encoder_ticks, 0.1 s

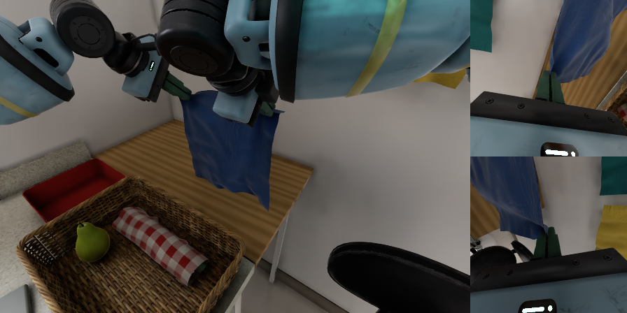R joints 144 -1 -96 85 76 -101 13, 533 20 1248, 70 -31 -64, 59 -25 77, 2. L joints 116 49 -67 96 83 -70 -62, 615 211 1237, 64 -39 -66, -65 19 -74, 2. Torso joints 458. Base. Head 10 35. Camera 168 15 1392, 81 14 -57, 17 -99 0
3688,2038,951,3012,2912,900,2191,2,3371,2601,1282,3140,2991,1252,1341,2,458,0,0,2048,2161,2446

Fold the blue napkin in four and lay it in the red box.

3683,2031,948,3011,2912,894,2205,0,3382,2602,1271,3156,2943,1248,1330,0,458,0,0,2048,2160,2444
